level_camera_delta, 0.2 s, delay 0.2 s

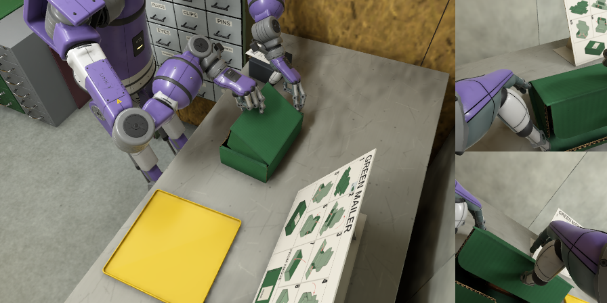R 35 761 781, 29 94 -19, 79 -34 -51, 27, tips 14 18 125, 15 77 125, 6 44 74, -10 40 66. L 129 829 878, -22 91 -35, -88 -3 47, 96, tips 16 11 123, 24 -108 123, 6 -107 126, -10 -40 66. Base. Camera 914, -4 77 63, 100 5 0

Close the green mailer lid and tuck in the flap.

R502508500497499494485t504504500i500499500m500500500r500500500 L500512501501499499493t497493501i498498499m500501500r500500501 B500500500
